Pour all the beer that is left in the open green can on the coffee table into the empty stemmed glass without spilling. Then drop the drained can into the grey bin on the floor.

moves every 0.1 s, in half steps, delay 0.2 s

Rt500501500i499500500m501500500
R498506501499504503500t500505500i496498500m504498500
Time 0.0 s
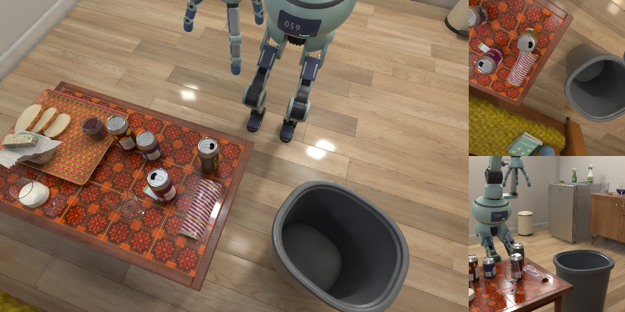C564 R503592356500600500594500467142t500418647i571541647m429541647e547508427

R497514502499512506500
R492524502495520508500t500504500i496498500m504498500
R489534502493528511500t500503500i497498500m503498500
R486544504490538513500t500503500i497498500m503498500
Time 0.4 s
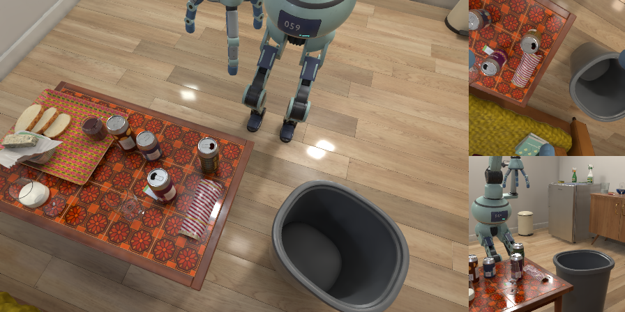C564 R502595357497600499592502461138t500423647i567539647m433539647e547507428

R484552505486546516500t500501501i497498501m503498501
R483556506482548516500t500510502i486492503m514492503
R483558506477550516500t500503501i495497501m505497501
R481556507474550511500t500509501i488493501m512493501
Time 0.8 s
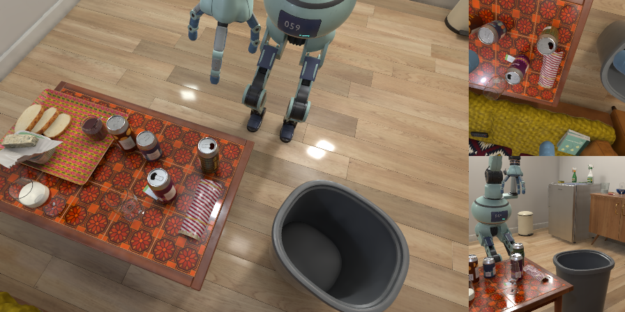C564 R498605357486599493576506436129t500426647i562536648m438536648e548507428

R483554506472548508500t500495498i508504497m492504497
R483552506470546504500t500495498i509505498m491505498
R484552505466546502500
R484548505466546498500
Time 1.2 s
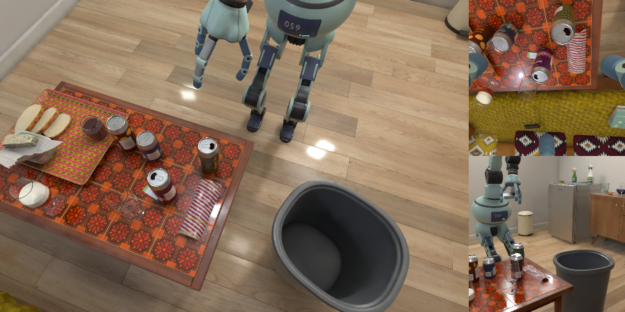C564 R494617358473595482548496412118t500430648i557533648m443533648e548507429

R486546504465544493500
R486544504463542490500
R486540504461540486500
R487534506464538484500
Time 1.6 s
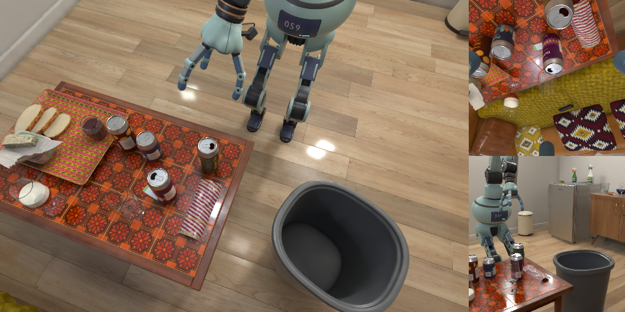C564 R490627359468589468516472405130t500427647i563536647m437536647e546508427

R489530505468534482500
R492528502467530480500
R492530502465532474500
R491528501464532473500
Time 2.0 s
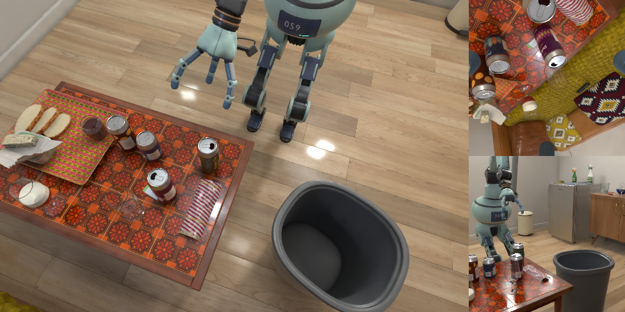C564 R488634359467583454487448416130t500427647i563536647m437536647e541511425

R492526502465532470500
R492524502464530468500
R492522502465528465500
R492520502466528464500
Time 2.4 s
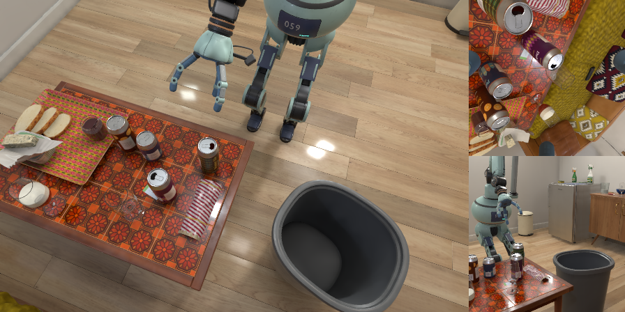C564 R486640359471575440456434439130t500427647i563536647m437536647e535515422

R494518501467526462500
R497518502469524461500
R494516501468522459500
R494514501468522459500
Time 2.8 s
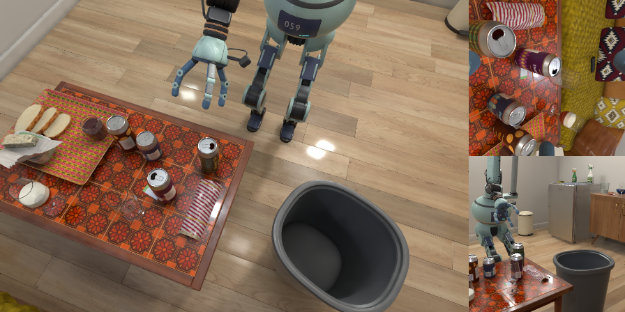C564 R485644359477565428428439467130t500427647i563536647m437536647e527522420

R496514500468520456500
R497512499470518455500
R498512501470516455500
R497510502471512457500
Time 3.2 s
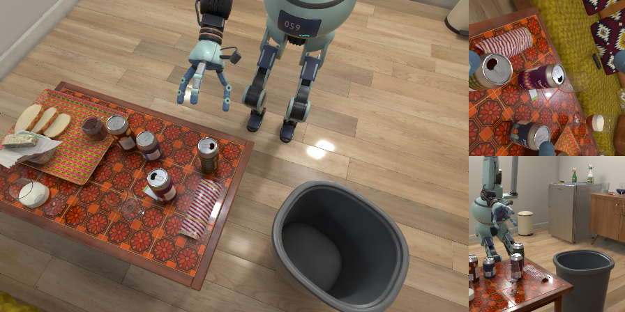C564 R484647359484553417409460492130t500427647i563536647m437536647e518529419

R497508499474508462500
R499506498480508468500
R500504500485504476500
R500502500491502485500
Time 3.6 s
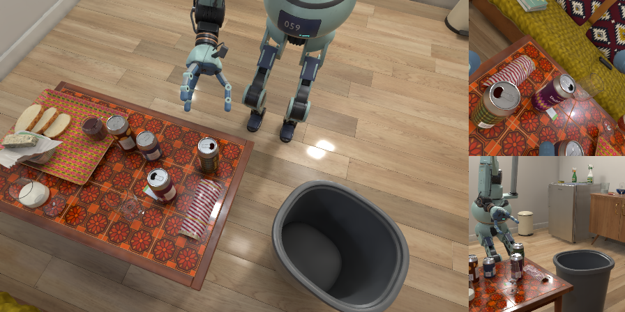C564 R484648358491539409401490506130t500427647i563536647m437536647e509539418

R498502501496502493500
hold
R500500500
hold
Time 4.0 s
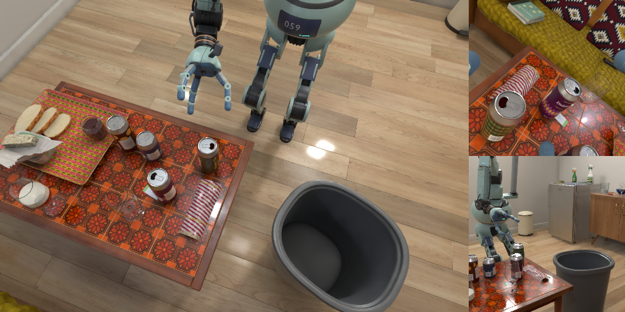C564 R484649358493535407400500508130t500427647i563536647m437536647e507542418

R500502500
R500512500e499514498
R500528500e499528498
R500542500e498544497
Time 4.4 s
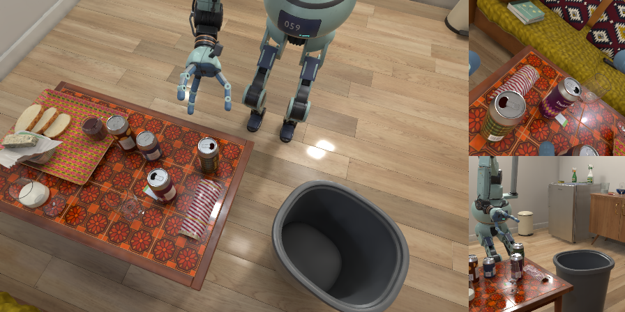C564 R484649358492535407400500508130t500427647i563536647m437536647e507543418

R500552500e496552493
R500550500e496550493
R499542498e499544494
R499540498e499542494
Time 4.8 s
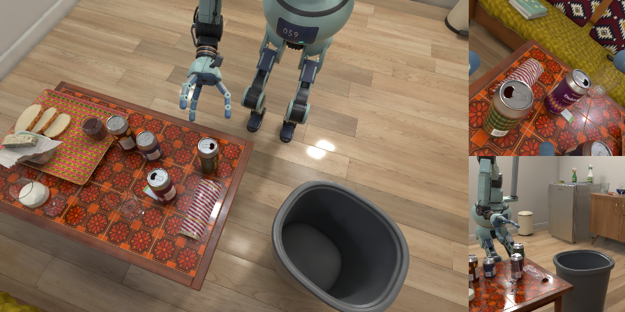C564 R484659358493535407400500508130t500427647i563536647m437536647e506551417

R500538500e499538494
R500534500e500534496
R500534500e500534496
R500532500e500534496
